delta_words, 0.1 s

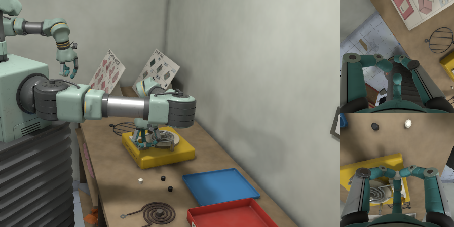R -48 654 1162, 0 100 0, -96 0 27, 11, tips 0 -13 131, 12 7 132, -12 7 132. L -435 517 1553, 13 97 22, 96 -18 23, 10, tips 0 -1 147, 16 -9 108, -17 -9 108. Base. Camera 756, 3 40 92, 100 -8 0

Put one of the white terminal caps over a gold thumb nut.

R left 13 up 20 away 47 tipaway 0 close 11t500517487i477487479m523487479 L right 0t500500500i500500500m500500500 B500500500
